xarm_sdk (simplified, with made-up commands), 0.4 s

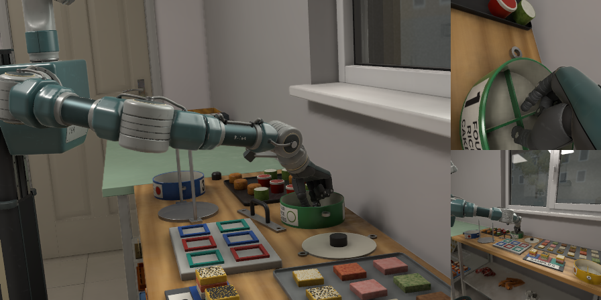R 682 -1 859, 16 -7 -98, 41 91 0, 12, tips 14 27 124, 15 65 125, 6 44 74, -10 40 66, -21 39 60. Base. Camera 698 -1345 1272, -16 97 -18, 99 15 -7
arm.set_servo_cartesian([682.4, -1.1, 859.1, 179.8, 10.1, 155.7])
arm.set_gripper_position(108)
arm.move_thumb(14.2, 27.2, 124.3)
arm.move_index(15.0, 65.2, 125.1)
arm.move_middle(6.3, 43.7, 74.1)
arm.move_ring(-10.1, 40.3, 65.9)
arm.move_little(-21.4, 39.1, 59.7)
base.move(0.0, 0.0, 0.0)

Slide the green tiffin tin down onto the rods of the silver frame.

arm.set_servo_cartesian([682.3, -1.8, 854.5, 179.8, 9.9, 155.8])
arm.set_gripper_position(41)
arm.move_thumb(15.3, 33.2, 124.3)
arm.move_index(15.5, 61.1, 125.1)
arm.move_middle(5.9, 43.6, 73.2)
arm.move_ring(-10.1, 40.3, 66.0)
arm.move_little(-20.8, 38.6, 59.5)
